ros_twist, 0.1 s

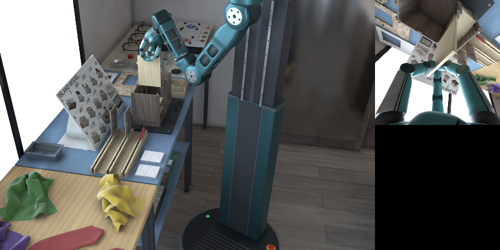R 41 -487 323, 16 -36 -92, 91 42 -1, 1, tips 0 -13 151, 6 3 149, -5 3 151. Base. Camera 1406 690 1120, -69 -48 -54, -58 82 1

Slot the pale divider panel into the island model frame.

twist: {linear: {x: -0.001, y: -0.001, z: -0.017}, angular: {x: 0.00, y: 0.00, z: 0.00}}
gripper: {position: 0.024}
thumb: {thumb_x: 0.000, thumb_y: 0.000, thumb_z: 0.000}
index: {index_x: 0.000, index_y: 0.000, index_z: 0.000}
middle: {middle_x: 0.000, middle_y: 0.000, middle_z: 0.000}
cmd_vel: {linear: {x: 0.000, y: 0.000}, angular: {z: 0.00}}
